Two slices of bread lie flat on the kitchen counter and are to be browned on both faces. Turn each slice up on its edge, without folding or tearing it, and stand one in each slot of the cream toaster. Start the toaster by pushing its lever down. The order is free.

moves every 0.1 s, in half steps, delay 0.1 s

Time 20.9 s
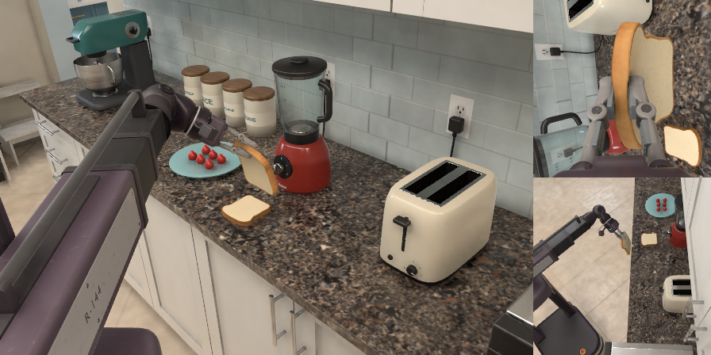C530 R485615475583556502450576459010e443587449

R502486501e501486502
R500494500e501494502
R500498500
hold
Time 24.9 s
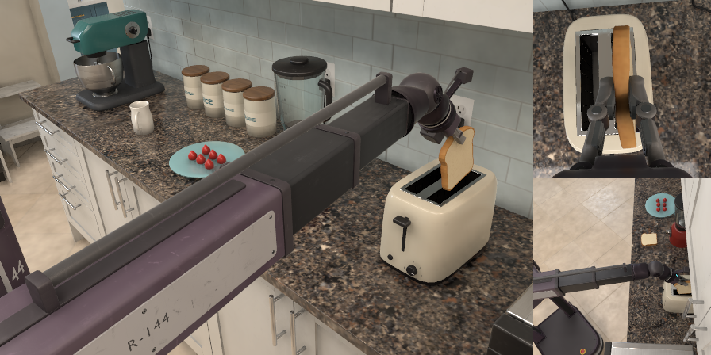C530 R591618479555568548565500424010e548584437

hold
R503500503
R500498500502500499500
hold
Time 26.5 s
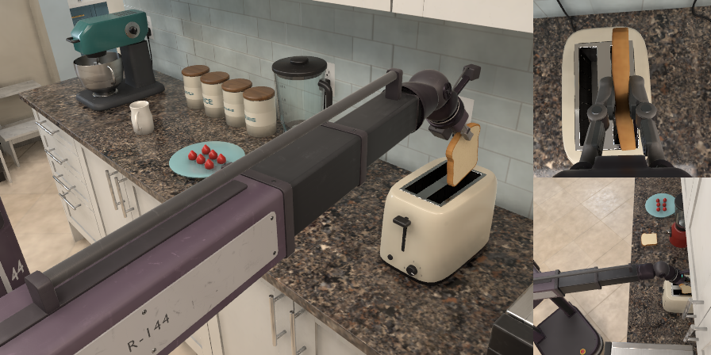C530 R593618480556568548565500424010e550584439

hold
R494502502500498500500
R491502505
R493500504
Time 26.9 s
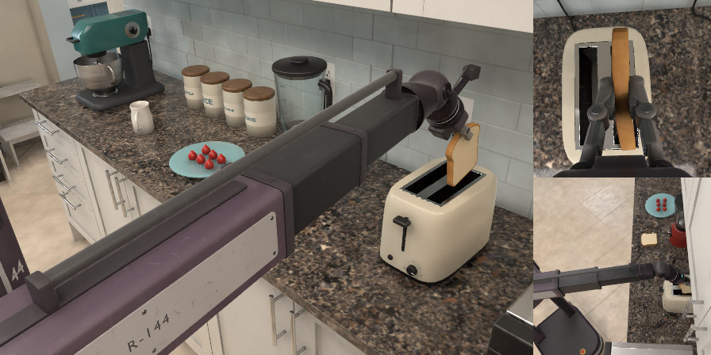C530 R592618481555568548566500425010e549585439

hold
hold
hold
hold
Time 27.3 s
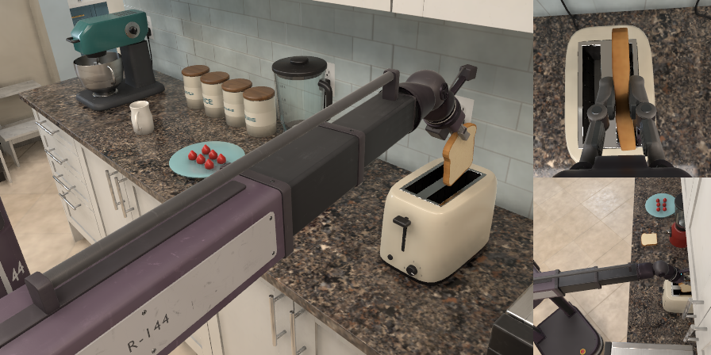C530 R592618481555568548566500425010e549585439

hold
hold
hold
hold
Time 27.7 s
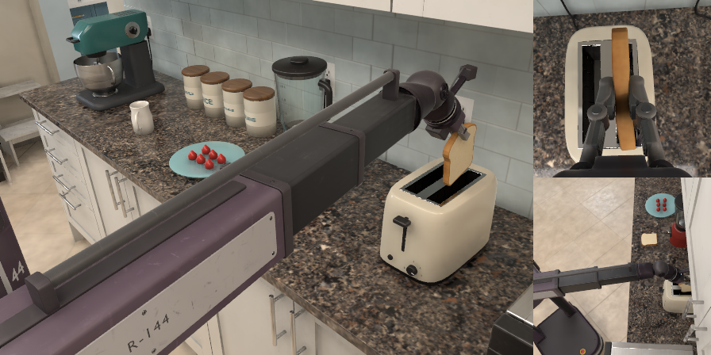C530 R592618481555568548566500425010e549585439

hold
R500502500
R500512500e502512499
R500528500e502528499
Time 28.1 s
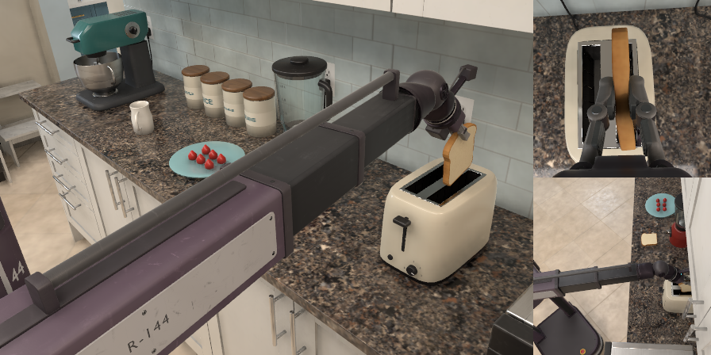C530 R592618481555568548566500425010e549586439

R500544500e502540501
R500552500e504544501
R500552500e504544501
R500546500e502544499
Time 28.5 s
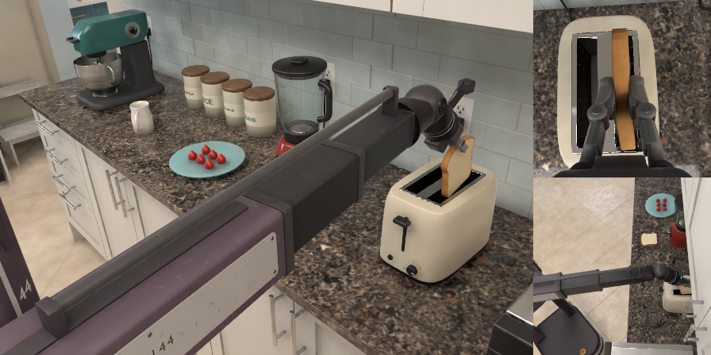C530 R592628481555569548566500425010e549595439

R500532500e499534498
hold
hold
hold
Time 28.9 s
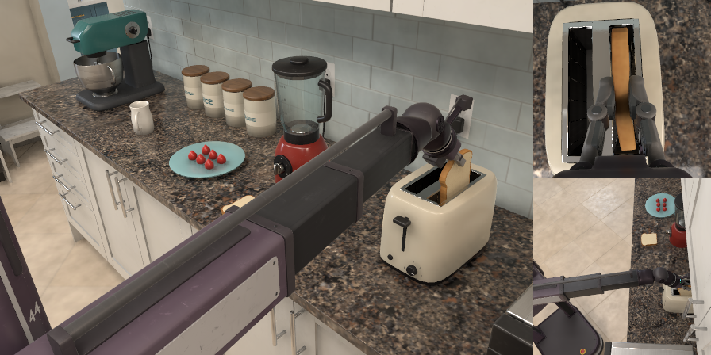C530 R592633481555568548566500425010e549600439

hold
hold
R502508501495500506500
R505518503491498511500
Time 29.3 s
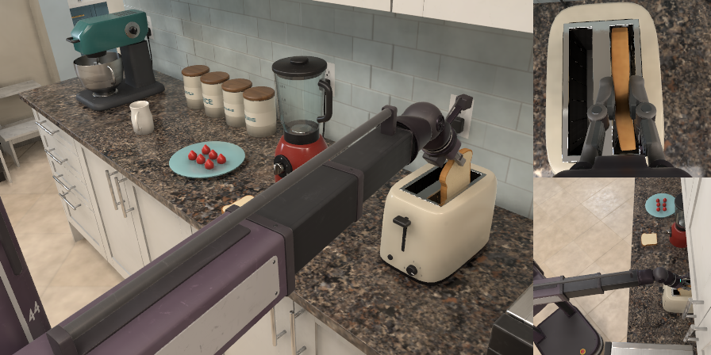C530 R592633481555568548566500425010e549600440

R508524506486498517500
R508526506485500519500
R508526506483500520500
R506524507482500518500
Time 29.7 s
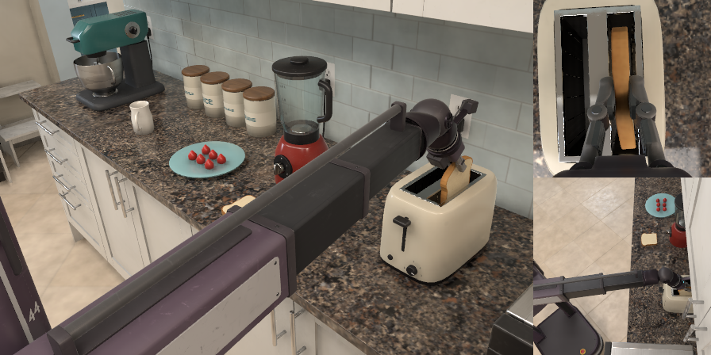C530 R594638482546579541566501425010e556600445

R506518507486500515500
R504512505491500511526
R502506501
R502502499499500502500
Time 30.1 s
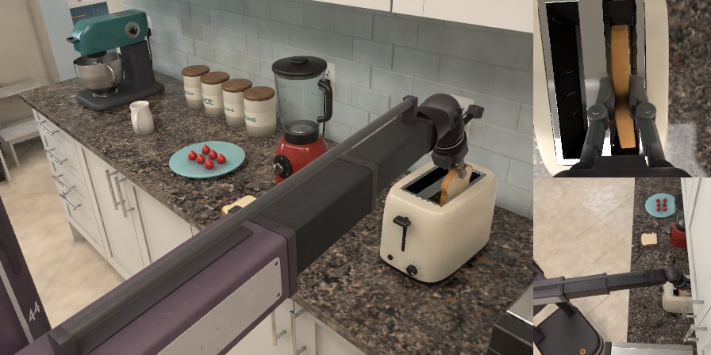C530 R595642484538586534566500425015e560600449

R499500498
hold
hold
hold
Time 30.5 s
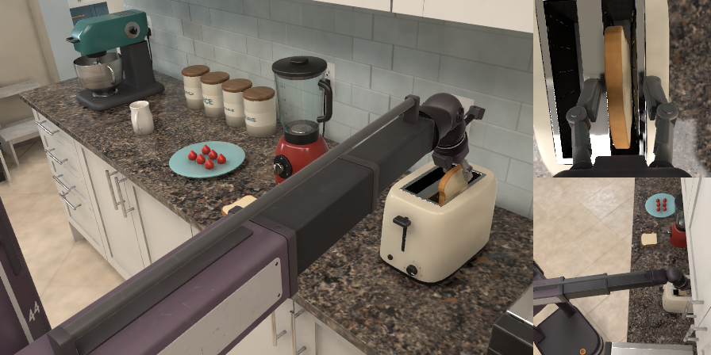C530 R595642483537587533566501425036e560600449

hold
hold
hold
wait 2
R499488498507500489503
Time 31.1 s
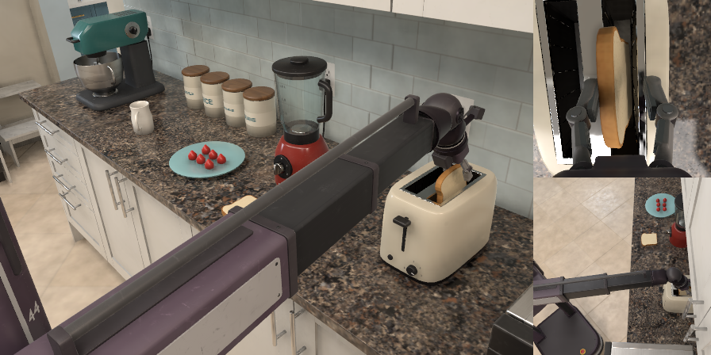C530 R595642483537587533566501425036e560600449

R496474495517500478500
R489456491528498469500
R480440489535498463500
R457434490534498461500
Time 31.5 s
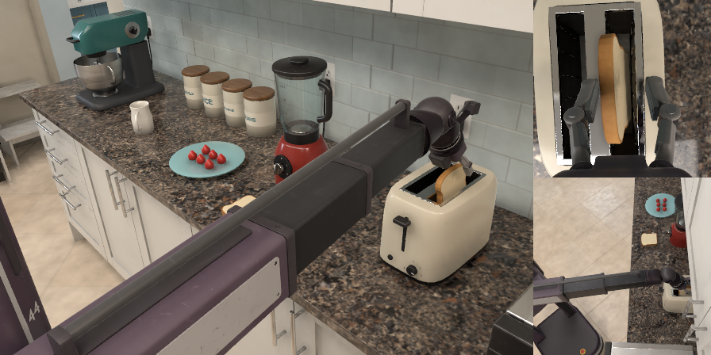C530 R593635482551573546567500426039e550600440

R430440496530496466500
R408460506519492480500
R397482520508490491500
R397496533501490498500
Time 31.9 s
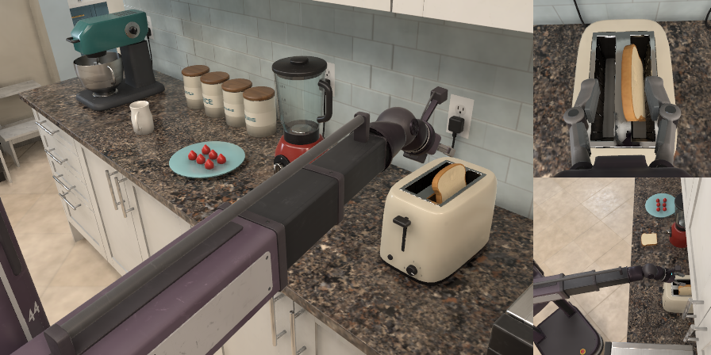C530 R577625482561552559570499428039e529600434

R399502538498490501500
R402506542497488503500
R402508544495488504500
R403508547495488504500
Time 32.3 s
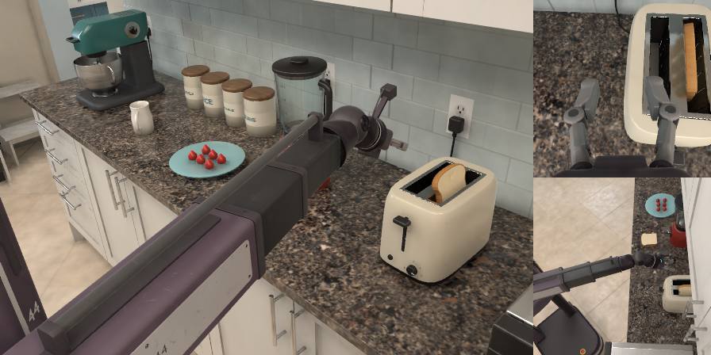C530 R555626491556553563575498434039e513600440

R405508551495488504500
R405510551495488504500
R403510554495488504500
R406510555495488506500
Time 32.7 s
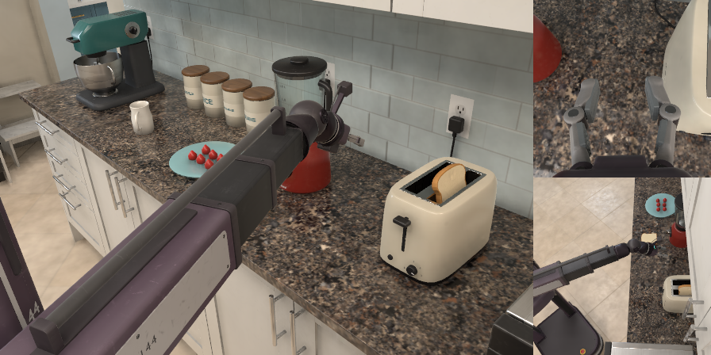C530 R534628502550557565581498441039e498600449

R408510556495488506500
R412508555495490504500
R412508555495490504500
R410508556495488504500
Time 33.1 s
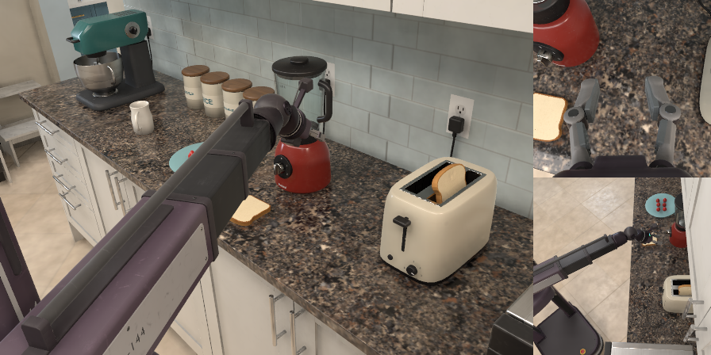C530 R514629515543561567585498447039e484600460

R407510559493486506500
R402510564493486506500
R402510569493488504500
R405508566493488504500
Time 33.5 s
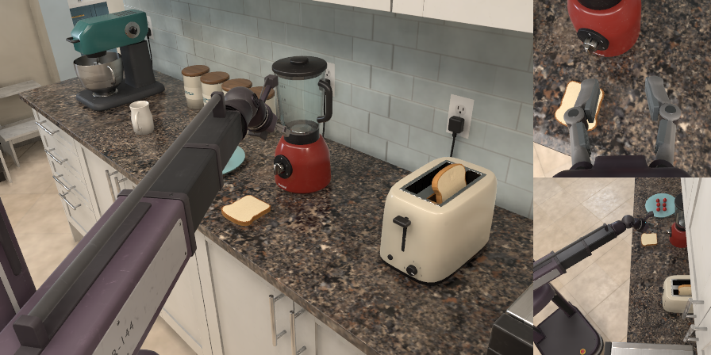C530 R493632528534565567590499456039e469600473

R413508559495488506500
R441506540497492503500
R468504524499494502500
R488500510
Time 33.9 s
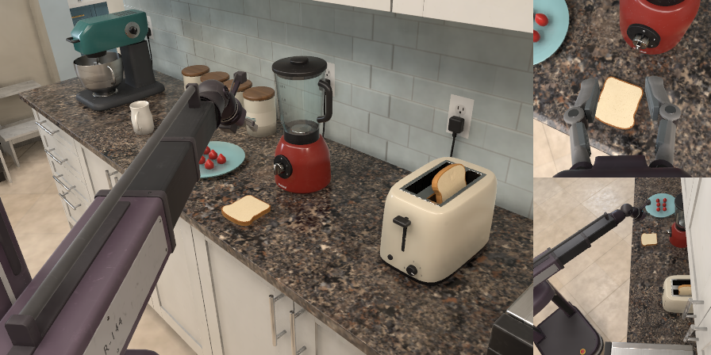C530 R477633539528569567593499462039e460600482

hold
R499498498500500500500
R500500500
hold
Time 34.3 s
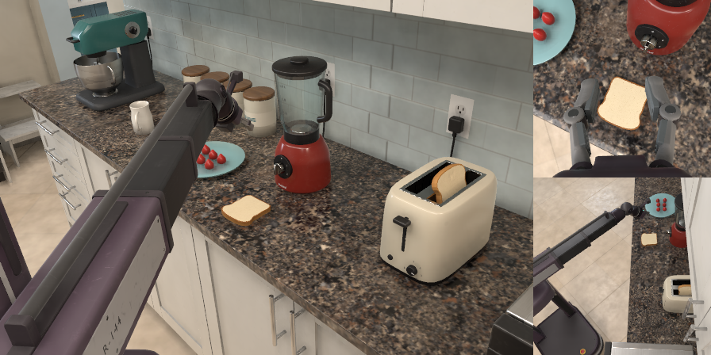C530 R476633540527569568593500463039e460600483

R502504499
R502514499e500514500
R502526499e500526500
R500536500e500536500
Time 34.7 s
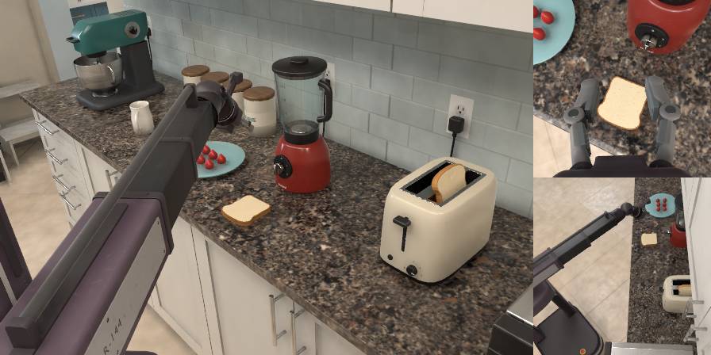C530 R476635540527569567593500463039e460603483

R500544500e501540502
R500552500e501544504
R500558500e502544506
R500554500e501544504
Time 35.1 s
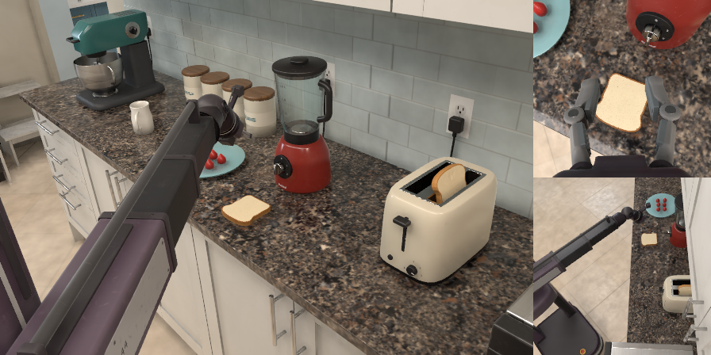C530 R476645540527570567593500463039e460612483

R502552499e501544502
R502550499e500544500
R500554500e501544502
R500554500e501544502
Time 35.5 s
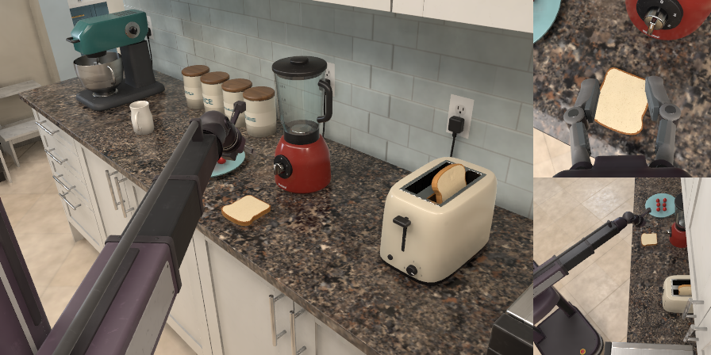C530 R477655540527570566593500463039e460622483

R500552500e500544500
R500550500e500544500
R500550500e500544500
R500552500e500544500
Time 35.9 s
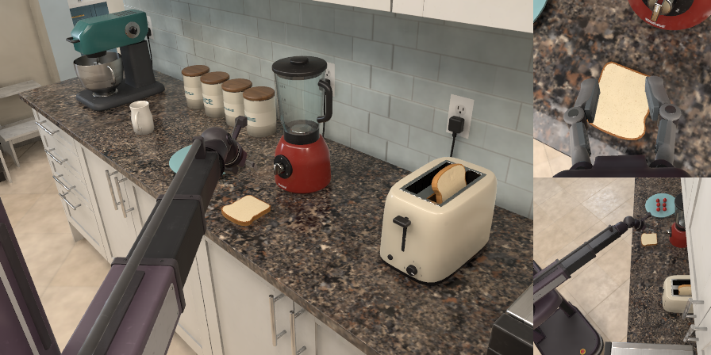C530 R476665540527570566593500463039e460632483

R502552499e501544502
R502552499e500544500
R500552500e500544500
R500550500e500544500
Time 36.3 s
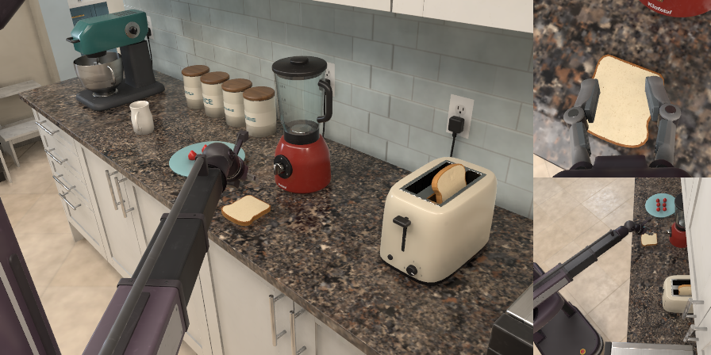C530 R477675540527570566593500463039e460642483

R500550500e500544500
R500546500e499544498
R500538500e499542496
R499526498e499530496
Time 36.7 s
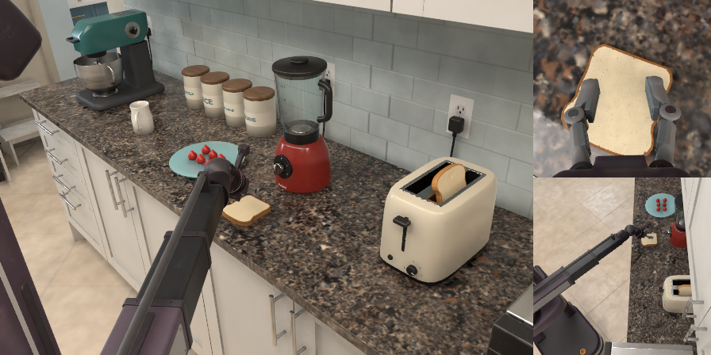C530 R476685540527569567593500463039e460652483

R501512498e499514498
hold
hold
hold
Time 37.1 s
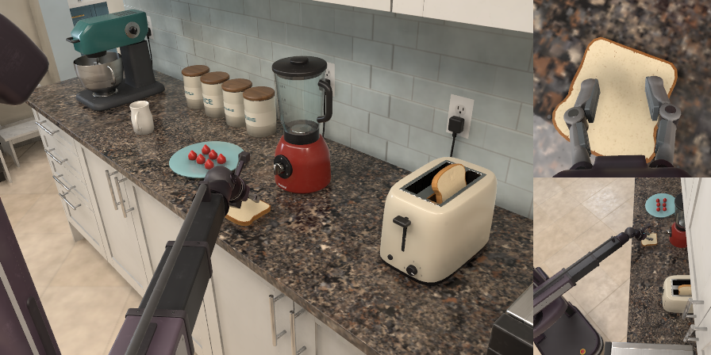C530 R477687540527569567593500463039e460654483

R501500502
R499506504494500502500
R498512507489500505500
R498518509485500506500
R502522506481500508500
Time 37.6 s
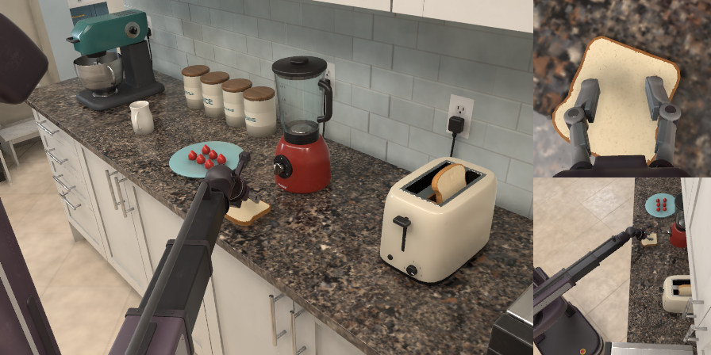C530 R476689541525573564593500463039e460653486

R501520504483500507500
R502514499489500505500
R506508484494500502500
R509504468498502501500
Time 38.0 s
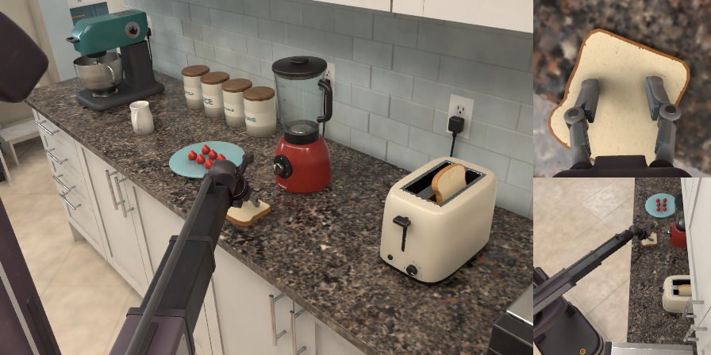C530 R477693541522580556593500463039e462654489

R515500452
R520498440
R521498429500502500500
R522500425
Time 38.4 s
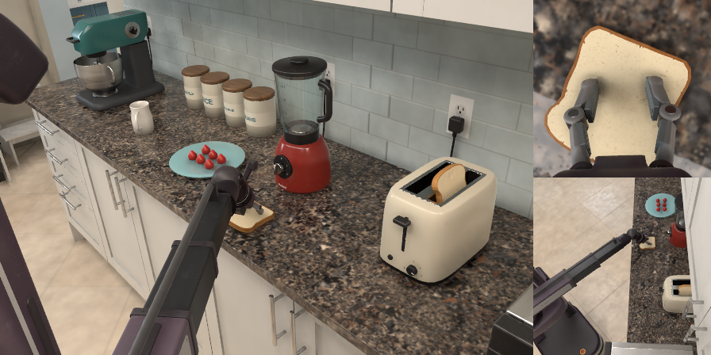C530 R480693530523580555592500462039e465654477

R524500420500502500500
R526500419500502500500
R526500417500504500500
R526500417
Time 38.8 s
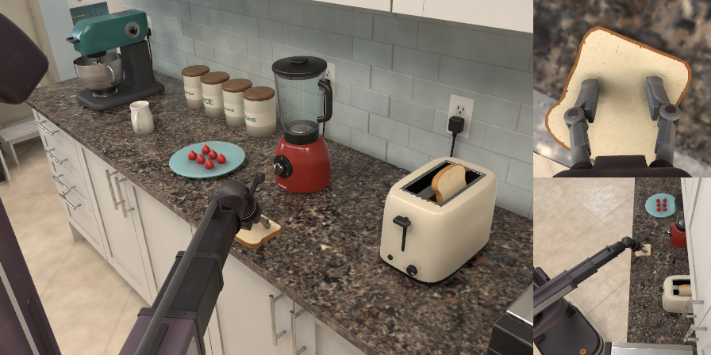C530 R485693513524580555592500460039e469654459

R526500419
R523500422498502501500
R523500429
R521500436500502500500
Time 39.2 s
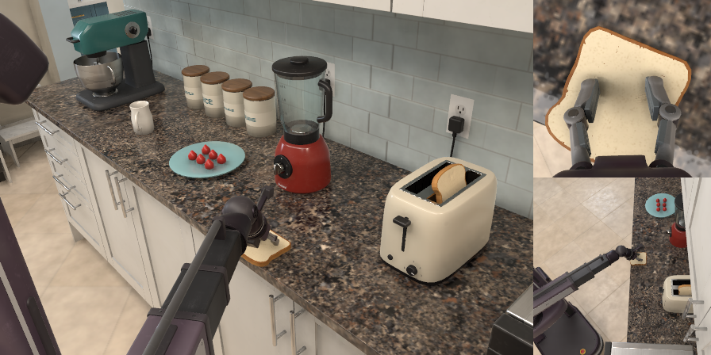C530 R490693495524580554591500459039e472654443

R514500450500502500500
R511500466
R506500484
R503500495
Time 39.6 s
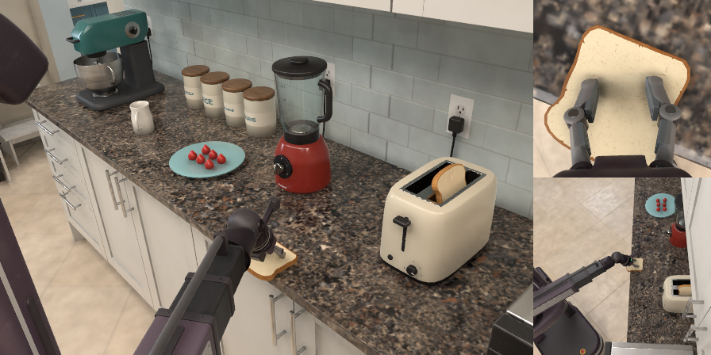C530 R493693485525580554591500458039e474654435

hold
hold
R499488498511506495500
R497476497521512494509
R494468495529522493500
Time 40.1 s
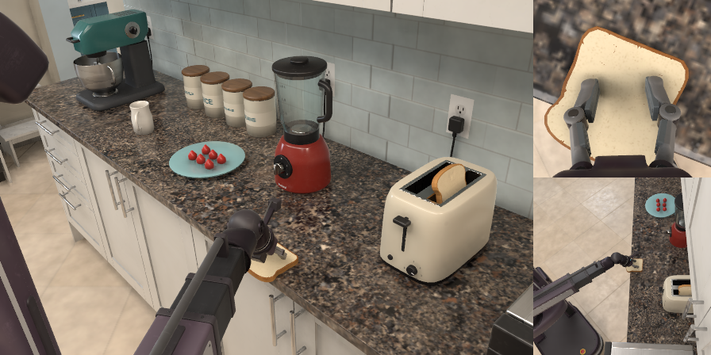C530 R493691485528577557589501455039e472654432

R494462493534536496516
R491466492532544501500
R489470493528546504506
R491474492527548507500
